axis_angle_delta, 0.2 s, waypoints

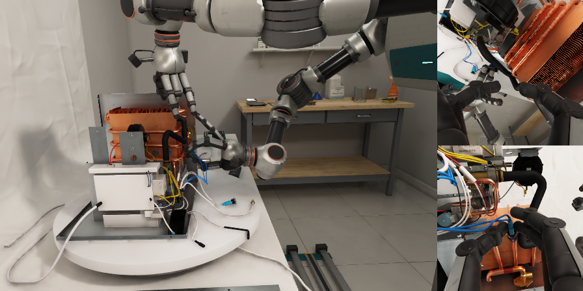R 681 28 247, 97 22 13, -13 -1 99, 5, tips 0 -11 145, 23 9 146, 0 12 147, -23 100 131. L 734 60 393, 16 -25 -95, 66 -70 29, 23, tips 0 21 129, 23 -103 129, 0 -20 131, -23 -102 129. Base. Camera 475 794 475, 16 -95 -26, -99 -16 -3

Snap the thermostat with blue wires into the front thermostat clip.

right position: -0.4 -0.1 0.1; rotation: -0.13 0.16 0.98 7.6; gripper: 0.2; thumb: 0.0 0.1 0.0; index: 0.0 0.0 0.0; middle: 0.0 -0.2 -0.1; ring: 0.0 0.0 0.0
left position: 0.0 0.0 0.0; gripper: 2.4; thumb: 0.0 -0.1 0.0; index: 0.0 0.0 0.0; middle: 0.0 0.1 0.0; ring: 0.0 -0.1 0.0
base: 0.0 0.0 0.0
